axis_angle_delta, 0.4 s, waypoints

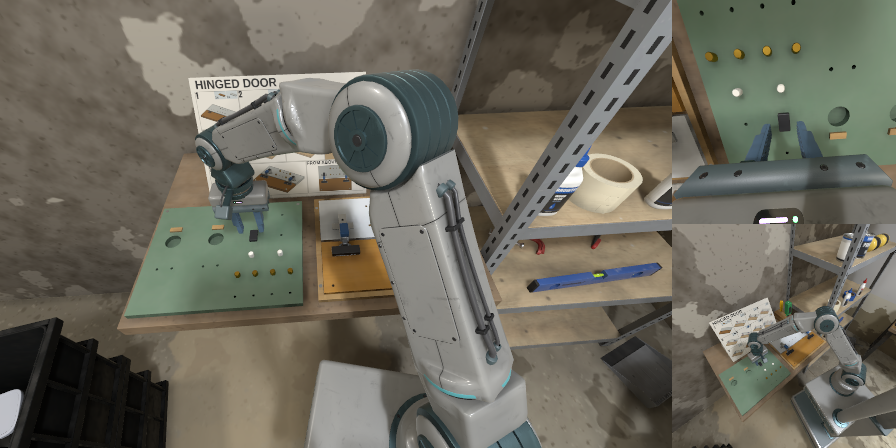R 409 426 39, 0 0 -100, -23 97 0, 36. Base. Camera 0 163 587, 63 10 -77, 16 -99 0

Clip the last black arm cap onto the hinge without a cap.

position: 0.0 0.1 -2.5; rotation: 0.88 -0.47 -0.03 0.3
base: 0.0 0.0 0.0
